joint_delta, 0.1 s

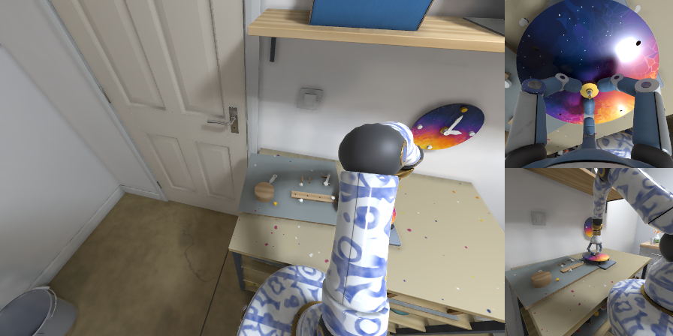R joints -16 39 -48 101 35 56 109, 501 -153 59, 0 0 -100, -91 -41 0, 26, tips 0 -20 133, 19 11 132, -18 11 133. Torso joints 523. Base. Camera 17 171 686, 65 17 -74, 25 -97 0

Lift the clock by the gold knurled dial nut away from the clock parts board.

R500500500500500500500496t500498500i496498500m502498500 B500500500
